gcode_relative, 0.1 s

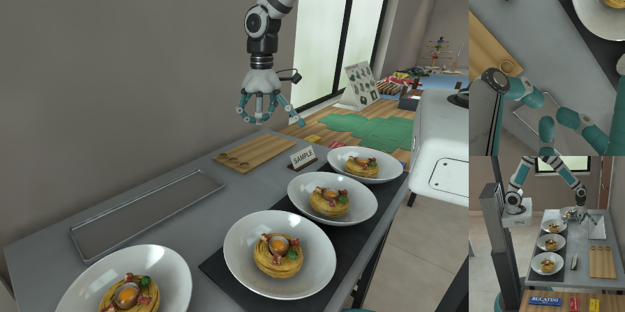R 520 -39 212, 0 0 -100, 21 98 0, 21, tips 0 -18 132, 113 -36 129, 11 15 132, -11 15 133, -113 -37 129. Base. Camera 201 557 456, 51 -73 -46, -83 -56 -3

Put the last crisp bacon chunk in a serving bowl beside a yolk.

G91 G1 X0.4 Y-0.5 Z-0.5 A0.0 B0.0 C0.0 S20.7
